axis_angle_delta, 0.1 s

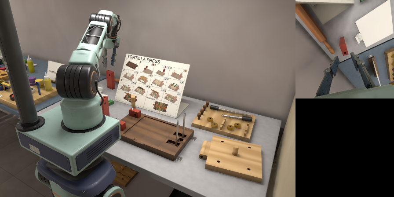R 646 415 1017, 6 25 -97, -98 22 0, 47. Base. Camera -441 -556 1500, 75 47 -45, 53 -85 0

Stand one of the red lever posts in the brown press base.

position: -0.1 0.1 -0.8; rotation: 0.71 0.00 0.71 0.7
base: 0.0 0.0 0.0
